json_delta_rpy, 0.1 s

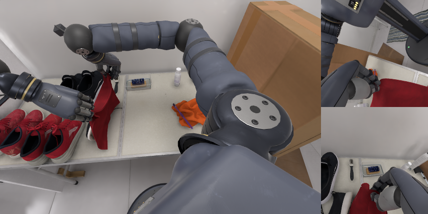R 570 -257 252, 22 18 -96, 22 -97 -13, 0, tips 13 46 121, 17 59 126, 3 56 125, -12 50 122, -27 52 110. L 435 -90 267, 10 -40 -91, 97 26 -1, 0, tips 15 -47 124, 22 -58 127, 5 -48 124, -12 -46 122, -28 -49 109. Camera 99 -56 629, 39 -46 -79, -76 -65 0

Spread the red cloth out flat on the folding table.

{"right": {"position": {"x": -9.9, "y": -9.7, "z": -8.5}, "rotation": {"roll": -0.5, "pitch": 0.9, "yaw": 0.0}}, "left": {"position": {"x": -12.4, "y": -12.1, "z": -8.7}}}
